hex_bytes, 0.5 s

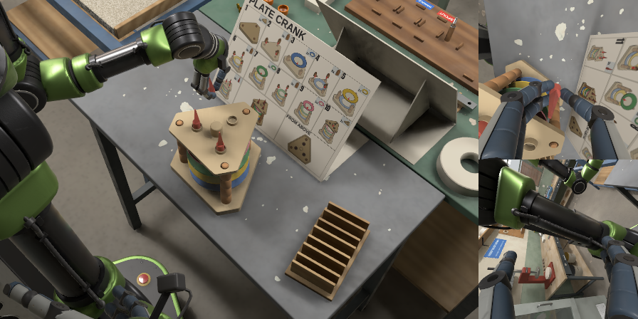R -189 599 203, -76 32 56, 51 84 21, 126, tips 0 -75 146, 12 74 147, -12 74 147. L -64 999 860, 0 100 0, 69 -1 73, 6, tips 0 10 145, 12 -14 147, -12 -12 146. Base. Camera 2019, 0 84 55, 100 0 0

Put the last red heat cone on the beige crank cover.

7FE8017FC8008008000008008008008008008008008008004106975DC7E780C8AFFFF800800800800800800800800800800800800
